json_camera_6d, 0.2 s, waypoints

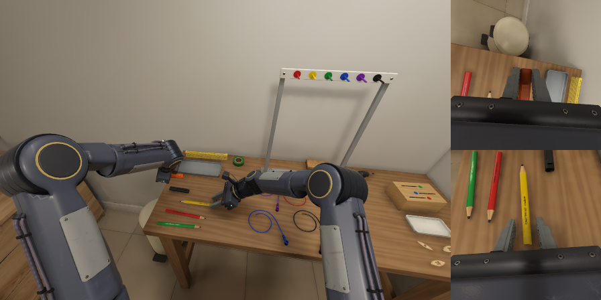R -48 219 813, -73 46 50, 14 -62 77, 32. L -254 100 787, -36 39 84, 6 -89 44, 18. Camera 709, 0 -78 -63
{"right": {"position": [-0.048, 0.219, 0.813], "rotation": [-0.664, -0.635, -0.395, 0.138, -0.624, 0.769], "gripper": 0.032}, "left": {"position": [-0.254, 0.100, 0.787], "rotation": [-0.930, -0.214, -0.299, 0.063, -0.894, 0.444], "gripper": 0.018}}

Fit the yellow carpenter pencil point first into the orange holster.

{"right": {"position": [-0.049, 0.228, 0.820], "rotation": [-0.663, -0.638, -0.391, 0.140, -0.619, 0.773], "gripper": 0.000}, "left": {"position": [-0.254, 0.100, 0.787], "rotation": [-0.930, -0.205, -0.305, 0.052, -0.895, 0.444], "gripper": 0.000}}
